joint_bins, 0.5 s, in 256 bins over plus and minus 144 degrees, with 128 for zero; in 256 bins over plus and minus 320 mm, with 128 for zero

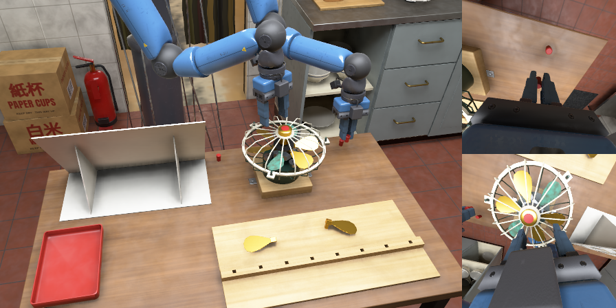R joints -30 22 98 -4 -113 29, 513 19 224, 14 0 -99, -1 -100 0, 56. L joints 8 20 75 5 -89 -33, 580 270 79, 11 -7 -99, 43 90 -2, 13. Torso joints 835. Base. Camera 1171 -618 901, -60 45 -67, 60 80 -1

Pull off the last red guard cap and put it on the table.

128 132 120 127 132 133 153 129 131 115 128 138 124 1 128 128 128 128
